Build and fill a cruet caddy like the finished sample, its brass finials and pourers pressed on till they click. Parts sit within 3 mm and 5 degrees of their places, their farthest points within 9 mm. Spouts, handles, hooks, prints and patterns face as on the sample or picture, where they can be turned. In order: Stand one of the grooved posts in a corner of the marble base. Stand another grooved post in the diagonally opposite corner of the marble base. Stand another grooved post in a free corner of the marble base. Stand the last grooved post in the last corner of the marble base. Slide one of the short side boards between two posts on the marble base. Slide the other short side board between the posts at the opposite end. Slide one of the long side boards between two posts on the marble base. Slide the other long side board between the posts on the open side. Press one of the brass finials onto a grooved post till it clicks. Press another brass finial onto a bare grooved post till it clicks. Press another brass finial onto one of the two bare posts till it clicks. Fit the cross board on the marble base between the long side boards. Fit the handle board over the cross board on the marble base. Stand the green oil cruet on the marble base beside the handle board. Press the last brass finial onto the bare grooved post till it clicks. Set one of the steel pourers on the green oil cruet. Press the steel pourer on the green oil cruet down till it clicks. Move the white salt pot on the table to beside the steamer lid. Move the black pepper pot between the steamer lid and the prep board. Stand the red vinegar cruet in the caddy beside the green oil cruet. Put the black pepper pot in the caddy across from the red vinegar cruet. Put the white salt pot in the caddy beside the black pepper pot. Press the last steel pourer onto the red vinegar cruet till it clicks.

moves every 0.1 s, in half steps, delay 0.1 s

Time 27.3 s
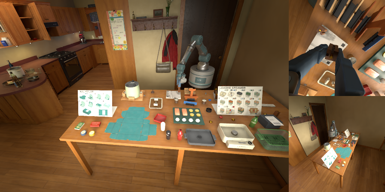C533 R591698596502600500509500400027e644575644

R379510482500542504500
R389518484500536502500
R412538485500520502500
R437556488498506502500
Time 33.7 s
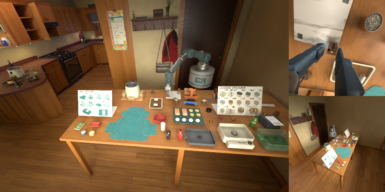C533 R562713590500600500480500402035e629600640

R584454511500506500500
R613476513502508500500
R627488517502508500500
R632494520500508498500
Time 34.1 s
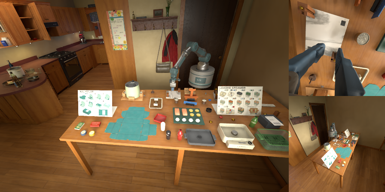C533 R579708593499600500476500403035e637586641

R633494520500508498500
R634496520499508498500
R637496519501506498500
R636496519501508498500
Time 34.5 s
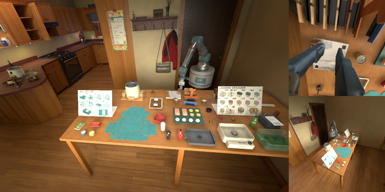C533 R610707597499600499470499405035e654569642

R634496519500508500503
R635496518500508500503
R634496519501508497503
R634496517501508497500
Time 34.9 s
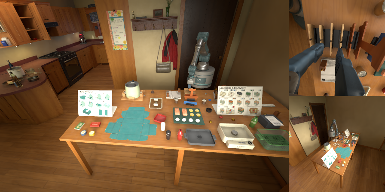C533 R635706601499600500465499406038e664562642

R633496517499508498500
R634496517499508498500
R633496518501508497500
R634496518501508497500
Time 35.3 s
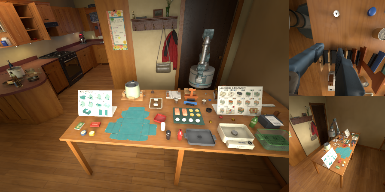C533 R662706604499600500459499409038e679556642

R634496518501508497500
R634496516499508498500
R635496512499508498500
R635496505500510496500
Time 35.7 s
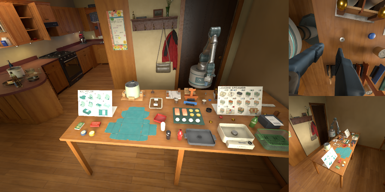C533 R690705608498600500454499411038e695552642

R634498497500510496500
R634498486501508497500
R632496477501506497500
R631496466501506497500
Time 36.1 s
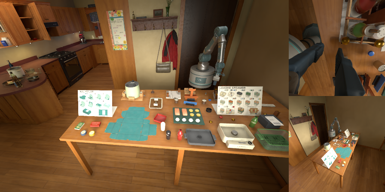C533 R718705607498600500449499414038e711552642

R627498455499506498500
R622498442499506498500
R619498433500508496500
R615498427499508496500
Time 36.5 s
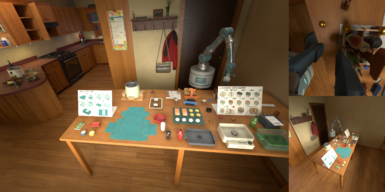C533 R743705597498600500445499417038e726556640

R611498425501506497500
R605502426499506498500
R594508432499506498500
R566528451499504498500
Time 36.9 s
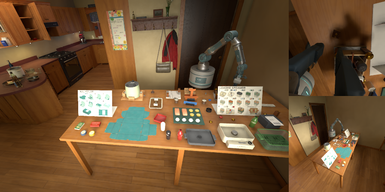C533 R766706582499600501440500420038e738564634

R537544472
R514544489
R503532498
R498516501
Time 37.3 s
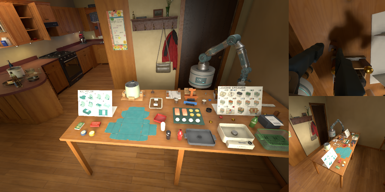C533 R773714577499600501439500420038e744573627

hold
hold
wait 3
R497496502
R495496504
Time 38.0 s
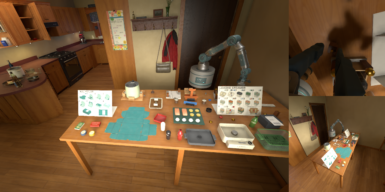C533 R773716577499600500440500420038e745574626

hold
hold
hold
R495514504
R494532505499498498500
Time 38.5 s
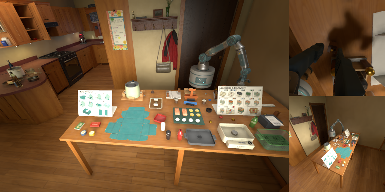C533 R773716577499600500440500420038e745575626

R494544505
R498544504500500500496
R501534504500500500500
R502522506
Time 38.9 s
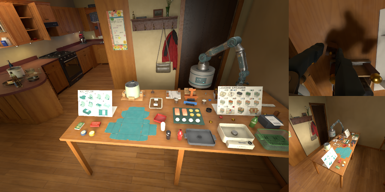C533 R772724577500600500440500420038e746579623

R502508506
hold
hold
R498496501500500500466
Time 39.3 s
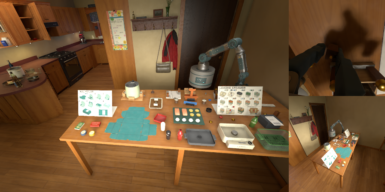C533 R772727578500600500440500420034e747581622

hold
hold
hold
hold
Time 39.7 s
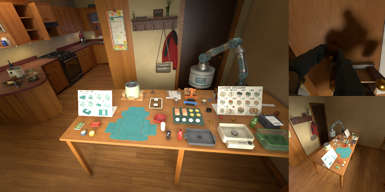C533 R772727578500600500440500420027e747581622

hold
R500476503
R500452503
R498422504
R493406508
